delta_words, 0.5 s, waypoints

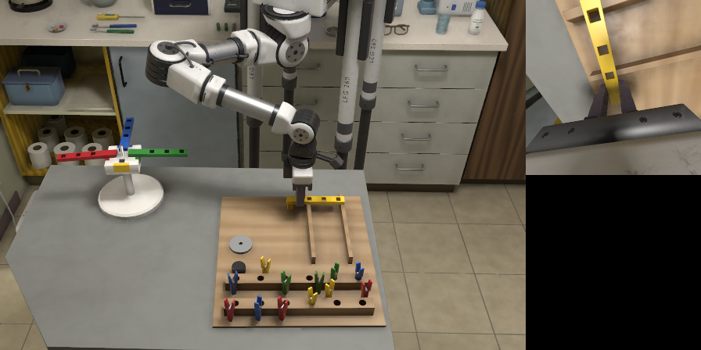R 95 981 1073, 0 100 1, -1 1 -100, 20. Base. Camera 1030, 0 64 76, 100 0 0

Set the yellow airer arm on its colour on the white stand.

R left 48 up 74 cw 11 close 6 B501500500
